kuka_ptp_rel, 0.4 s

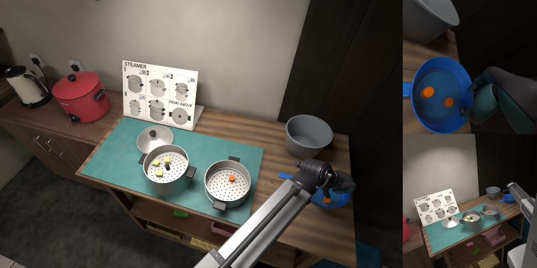R joints 9 88 255 -29 -53 20, 874 -199 93, -5 -28 -96, 91 -40 7, 19, tips 15 21 122, 15 74 123, 6 36 86, -8 31 78, -18 32 70. Torso joints 622. Base. Camera 319 -100 889, 46 45 -77, 63 -77 -7

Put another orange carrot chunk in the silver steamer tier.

PTP_REL {A1 -0.04, A2 -4.08, A3 2.3, A4 -1.64, A5 3.54, A6 2.63}
GRIP(13.8)
SET_thumb({thumb_x -0.6, thumb_y 3.9, thumb_z 0.0})
SET_index({index_x 0.0, index_y -9.4, index_z -0.2})
